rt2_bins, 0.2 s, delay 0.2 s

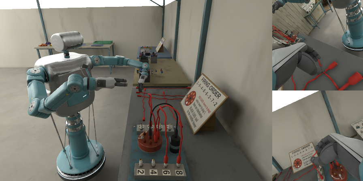R 665 -87 396, 6 95 -32, 99 0 16, 29, tips 15 25 124, 21 69 126, 4 69 125. L 401 496 73, -1 0 -100, -28 96 0, 32, tips 15 -23 125, 21 -71 126, 4 -70 125. Base. Camera 1180 -680 699, -53 74 -41, 82 57 -2

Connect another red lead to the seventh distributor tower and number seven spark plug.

0 128 128 128 128 128 128 178 128 128 128 128 128 128 128 128 128 121 128 118 128 128 128 169 128 128 128 128 128 128 128 128 128 128 128 128
